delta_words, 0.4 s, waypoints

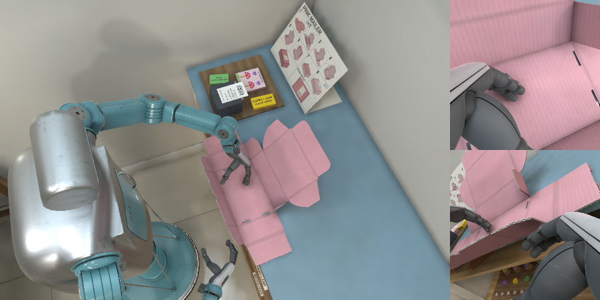R -82 1324 262, -36 20 91, 93 21 32, 78, tips 15 0 125, 21 93 126, 4 93 125. L -13 1296 501, -31 60 -74, -73 -64 -21, 96, tips 15 12 123, 21 -105 124, 4 -107 125. Base. Camera 1354, -4 90 44, 100 4 0

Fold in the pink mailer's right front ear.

R right 48 up 12 away 8 ccw 3 open 1t500499500i500500500m500501501 L left 6 down 9 tipleft 2 close 1t500499500i500500500m492491498 B500500500
